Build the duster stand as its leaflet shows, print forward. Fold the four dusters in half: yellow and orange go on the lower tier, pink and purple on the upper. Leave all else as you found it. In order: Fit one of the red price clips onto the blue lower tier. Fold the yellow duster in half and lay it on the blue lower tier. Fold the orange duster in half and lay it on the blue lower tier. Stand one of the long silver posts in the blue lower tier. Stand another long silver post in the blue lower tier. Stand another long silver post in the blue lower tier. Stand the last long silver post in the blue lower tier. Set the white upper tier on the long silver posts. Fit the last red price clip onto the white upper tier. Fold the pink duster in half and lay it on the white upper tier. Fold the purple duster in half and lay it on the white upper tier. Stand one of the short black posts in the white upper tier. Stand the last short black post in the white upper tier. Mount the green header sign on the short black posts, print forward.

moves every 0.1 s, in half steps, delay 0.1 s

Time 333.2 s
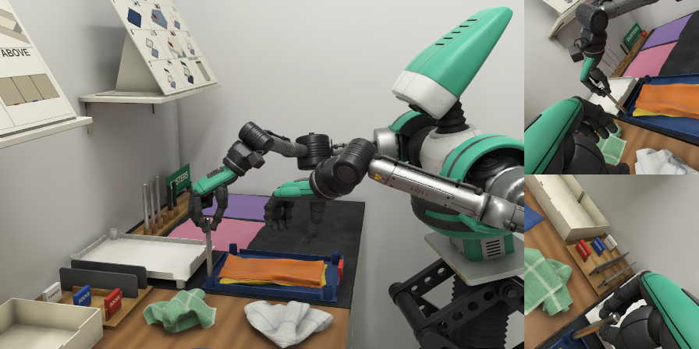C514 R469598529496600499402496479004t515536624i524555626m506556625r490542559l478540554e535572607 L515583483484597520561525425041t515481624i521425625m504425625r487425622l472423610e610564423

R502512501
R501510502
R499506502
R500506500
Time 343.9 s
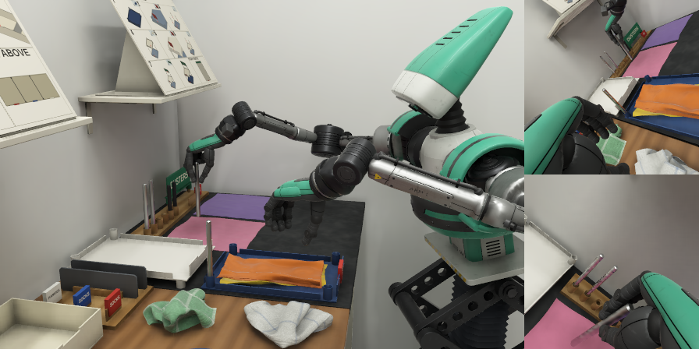C514 R455591606485599503402484515004t515535624i524554626m506554625r490543558l478541552e550573651 L515583483484597520561525425041t515481624i521425625m504425625r487425622l472423610e610564423

R562496430500482500500
R561498427498482499500
R562502421499482498500e499502498
R562504413501482498500e490500489
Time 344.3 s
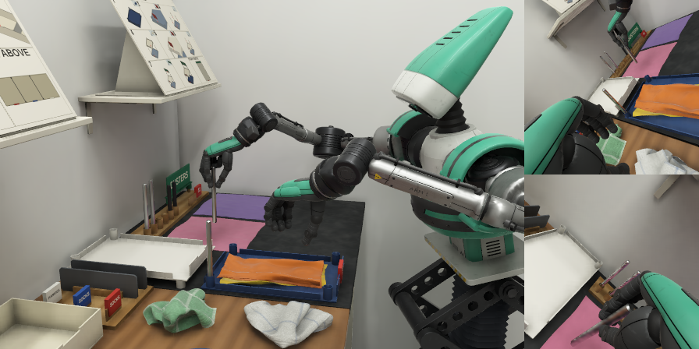C514 R468591592484599500401484503004t515535624i524554626m506554625r490543558l478541552e552575653 L515583483484597520561525425041t515481624i521425625m504425625r487425622l472423610e610564423

R557504418501482498500e488502484
R543506433500484500500e490506485
R528506456500488500500
R514512477498490499500
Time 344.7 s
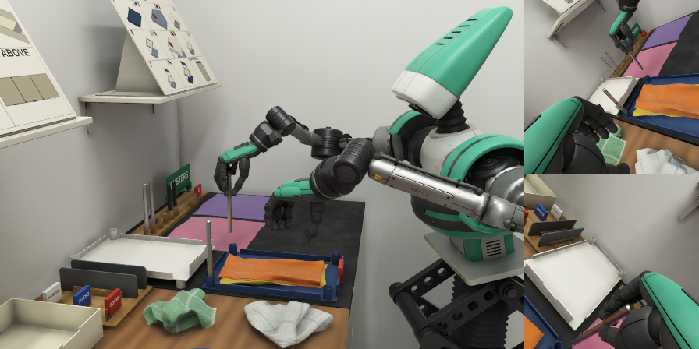C514 R479592576484599499402484491004t515535624i524554626m506554625r490543558l478541552e550575650 L515583483484597520561525425041t515481624i521425625m504425625r487425622l472423610e610564423

R506516491499494498500
R501520498
R500518500
R500510500
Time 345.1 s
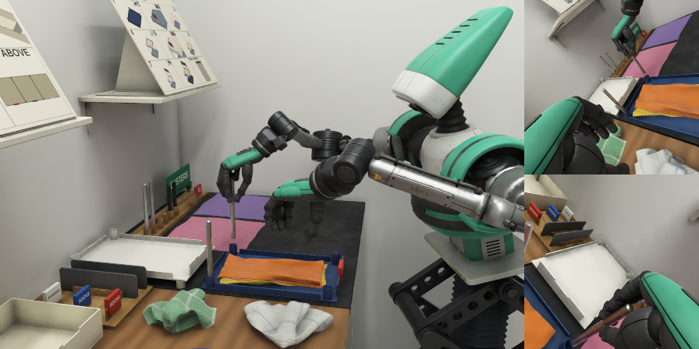C514 R480595574485599498402485488004t515535624i524554626m506554625r490543558l478541552e550577650 L515583483484597520561525425041t515481624i521425625m504425625r487425622l472423610e610564423

hold
Rt502508498m500499500l501501500
hold
R500500500
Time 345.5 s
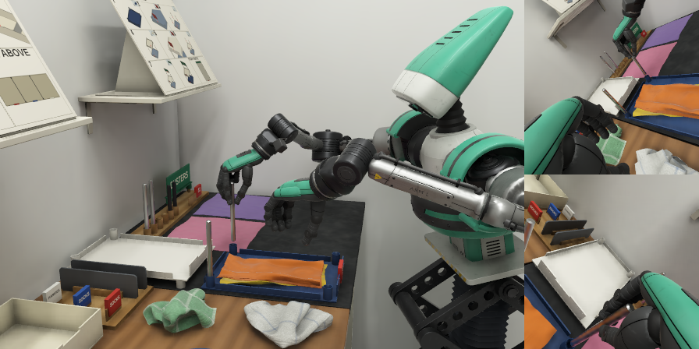C514 R480596574485599498402485488004t515535625i524554626m506555625r490543558l478541552e550578650 L515583483484597520561525425041t515481624i521425625m504425625r487425622l472423610e610564423

R499502502
R499506502
R499508502498500499500
R498510501
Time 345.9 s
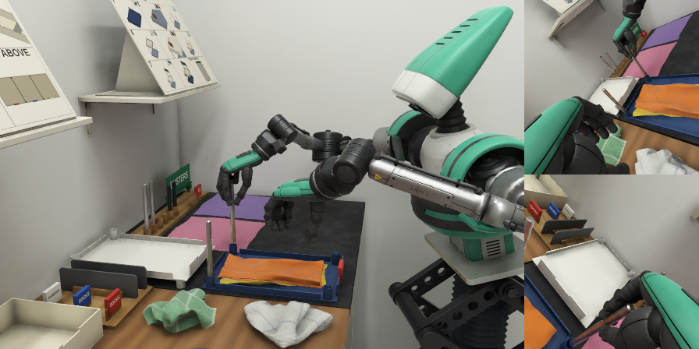C514 R480597574486599498402485488004t515535625i524554626m506555626r490543558l479542552e550578650 L515583483484597520561525425041t515481624i521425625m504425625r487425622l472423610e610564423

R498512501498500499500
R499514502
R500516500
R500516500
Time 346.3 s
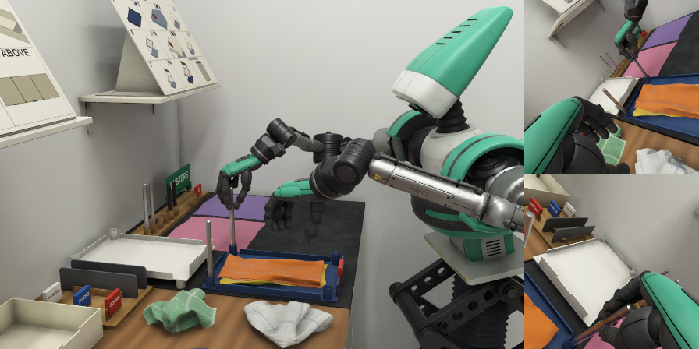C514 R479600574486599497402486488004t515535625i524554626m506555626r490543558l479542552e551579651 L515583483484597520561525425041t515481624i521425625m504425625r487425622l472423610e610564423

R500516500
R502514501
R502512499
R500510500
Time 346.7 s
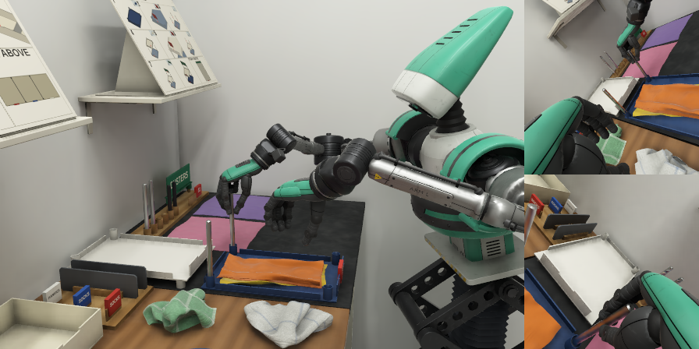C514 R480603574486599497402486488004t515535625i524554626m506555626r490543558l479542552e552581651 L515583483484597520561525425041t515481624i521425625m504425625r487425622l472423610e610564423

R500506500
R500504500
hold
hold
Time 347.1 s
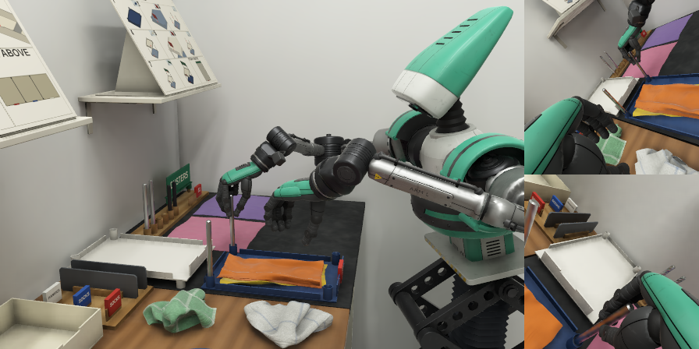C514 R479605574486599497402486488004t515535625i524554626m506555626r490543558l479542552e552581651 L515583483484597520561525425041t515481624i521425625m504425625r487425622l472423610e610564423

hold
R502500501
R502504501
R500508500
R500510500
R500510500
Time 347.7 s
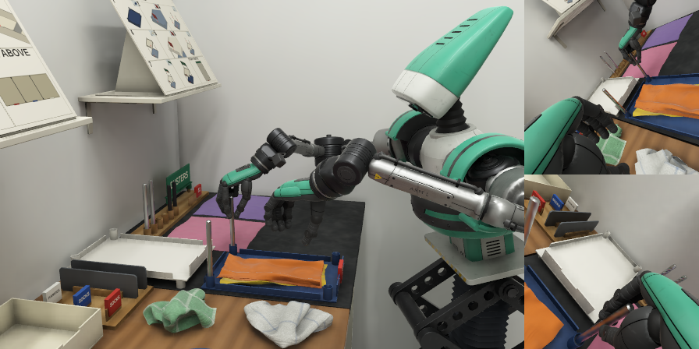C514 R479606574486599497402486488004t515535625i524554626m506555626r490543558l479542552e552582651 L515583483484597520561525425041t515481624i521425625m504425625r487425622l472423610e610564423

hold
R500508500
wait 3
R499510502
R499516502
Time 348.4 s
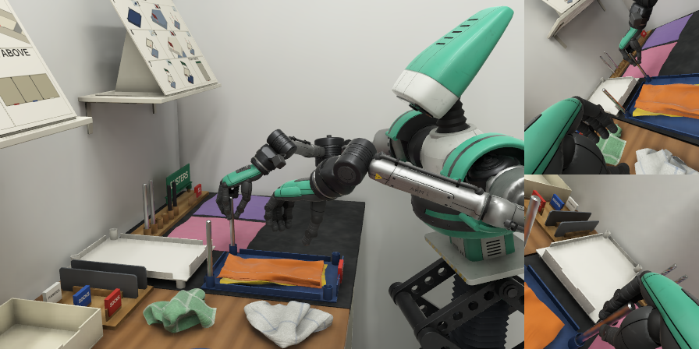C514 R480606574486599497402485488003t515536624i524554626m506555626r490543558l479542552e552582651 L515583483484597520561525425041t515481624i521425625m504425625r487425622l472423610e610564423

R500522500
R500526500
R500528500t501507498m499497498
R499528502
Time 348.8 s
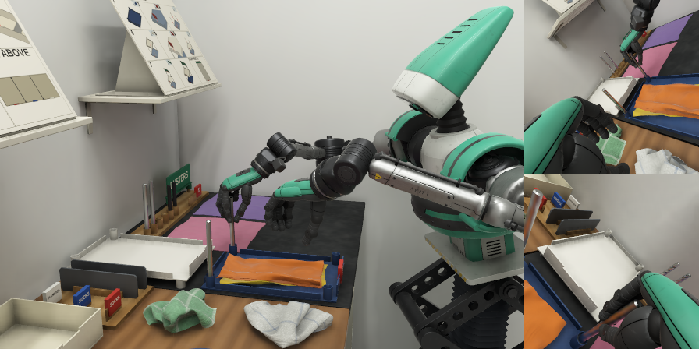C514 R480609574486599497402485488003t516536624i523552626m507556626r490543558l479542552e553583651 L515583483484597520561525425041t515481624i521425625m504425625r487425622l472423610e610564423

R499524504t499506498i500497499m500495498
R499518504
R499514504501500498500
hold
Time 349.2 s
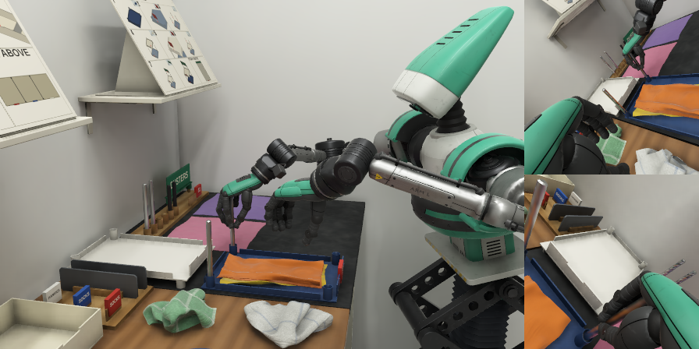C514 R480613574485599497402485488002t517536624i524550625m506556626r490543558l479542552e553585652 L515583483484597520561526425041t515481624i521425625m504425625r487425622l472423610e610564423

hold
Rt497506498i499499499m499496498
hold
R499512504e501496504
R499514504i500499500m500495498
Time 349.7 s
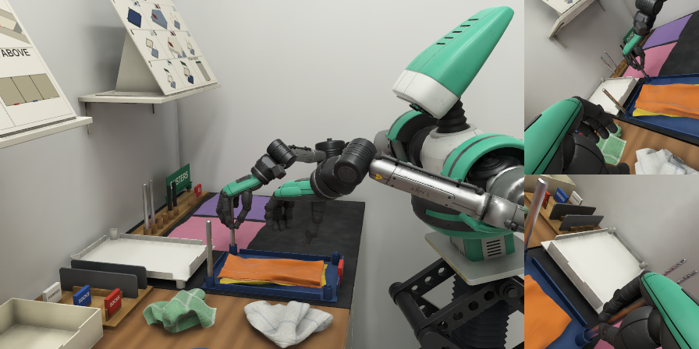C514 R480613574486599496402486488002t516537624i523550625m506556626r490543558l479542552e553585652 L515583483484597520561526425041t515481624i521425625m504425625r487425622l472423610e610564423

R499518504
R499522504
R499526504
R499532504501500498500
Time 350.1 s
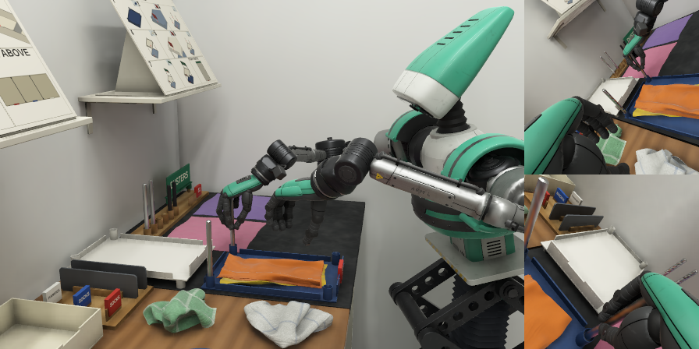C514 R480613574485599496402485488002t516536624i524550625m506556625r490543558l479542552e553584652 L515582483484597520561526425041t515481624i521425625m504425625r487425622l472423610e610564423

R499534504t499507498i499498499m500496498
R499536504
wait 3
R499538504
R499540504
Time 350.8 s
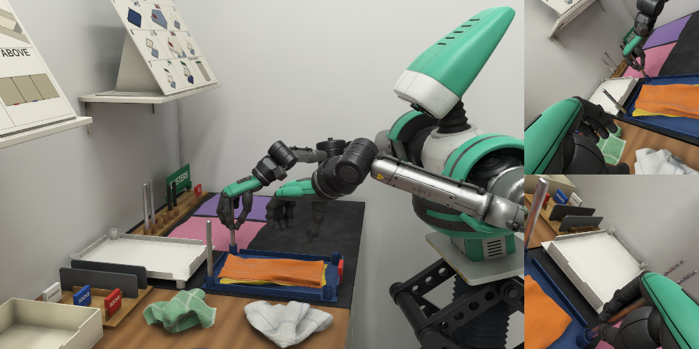C514 R480613574484599496402484488002t516536624i523550625m506556625r490543558l479542552e553585652 L516582483484597520561526425041t515481624i521425625m504425625r487425622l472423610e610564423

R499542504
R498544506
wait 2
R497542503
R497536503
R498530506
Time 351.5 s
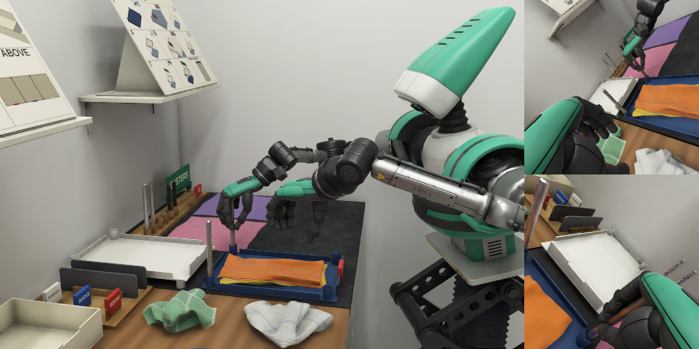C514 R480613574484599496402484488002t516536624i523550625m506556625r490543558l479542552e554585652 L516582483484597520561526425041t515481624i521425625m504425625r487425622l472423610e610564423

R498524506
R499516504
R499510504
R497506503
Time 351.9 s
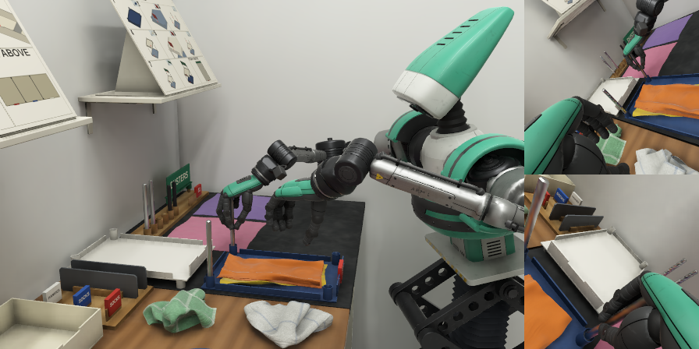C514 R480613574485599496402485488002t516536624i523550625m506556625r490543558l479542552e553585652 L515583483484597520561526425041t515481624i521425625m504425625r487425622l472423610e610564423

R497504503
R499502504
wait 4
R499500504
hold
hold
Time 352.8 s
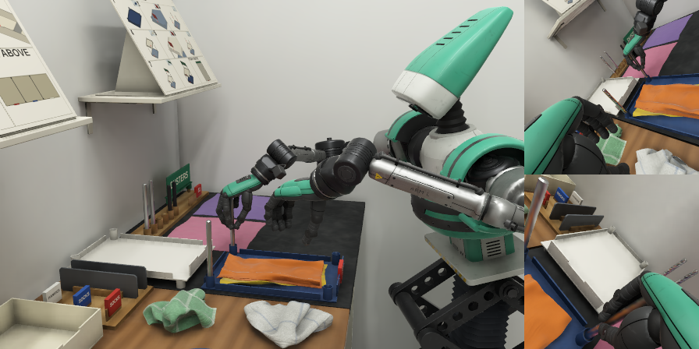C514 R480613574486599496402486488002t516536624i524551625m506557626r490543558l479542552e553584652 L515583483484597520561526425041t515481624i521425625m504425625r487425622l472423610e610564423

R499498504
R499496504
hold
hold
R499496502
R500496500
hold
hold
R502496501
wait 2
